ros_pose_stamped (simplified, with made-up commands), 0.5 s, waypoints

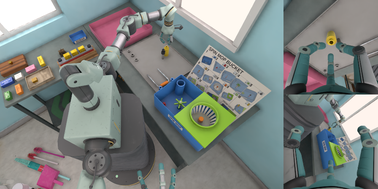R 263 -250 291, -1 100 -7, 93 4 38, 142, tips 0 -82 147, 71 41 147, -71 41 147. L 436 645 144, 0 0 -100, 43 -90 0, 32, tips 0 24 146, 20 -12 147, -21 -12 147. Base. Camera 248 -305 984, -3 51 -86, 100 -6 -8
right_pose: {position: {x: 0.2630, y: -0.2498, z: 0.2912}, orientation: {x: -0.404, y: -0.610, z: -0.563, w: 0.384}}
right_gripper: {position: 0.1421}
right_thumb: {thumb_x: 0.0000, thumb_y: -0.0818, thumb_z: 0.1467}
right_index: {index_x: 0.0707, index_y: 0.0408, index_z: 0.1467}
right_middle: {middle_x: -0.0707, middle_y: 0.0408, middle_z: 0.1467}
left_pose: {position: {x: 0.4363, y: 0.6451, z: 0.1444}, orientation: {x: 0.975, y: 0.220, z: 0.000, w: 0.001}}
left_gripper: {position: 0.0319}
left_thumb: {thumb_x: 0.0000, thumb_y: 0.0243, thumb_z: 0.1465}
left_index: {index_x: 0.0205, index_y: -0.0121, index_z: 0.1465}
left_middle: {middle_x: -0.0206, middle_y: -0.0119, middle_z: 0.1466}
base: {forward: 0.0000, left: 0.0000, turn_left: 0.000}

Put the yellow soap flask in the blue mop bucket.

right_pose: {position: {x: 0.2627, y: -0.2499, z: 0.2912}, orientation: {x: -0.404, y: -0.610, z: -0.564, w: 0.384}}
left_pose: {position: {x: 0.4353, y: 0.6434, z: 0.0952}, orientation: {x: 0.975, y: 0.224, z: -0.001, w: 0.001}}
left_gripper: {position: 0.0323}
left_index: {index_x: 0.0208, index_y: -0.0123, index_z: 0.1467}
left_middle: {middle_x: -0.0210, middle_y: -0.0120, middle_z: 0.1467}
base: {forward: 0.0000, left: 0.0001, turn_left: 0.000}
